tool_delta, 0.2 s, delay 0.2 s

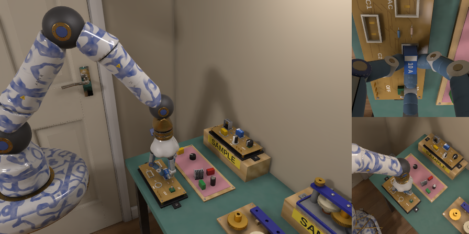R -41 613 715, 3 100 1, 100 -3 -3, 12, tips 0 -14 145, 12 8 145, -11 7 145. Base. Camera 658, -1 49 87, 100 2 0

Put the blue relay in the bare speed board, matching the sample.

R500499514500500500501t500522487i472483479m527484479 B500500500
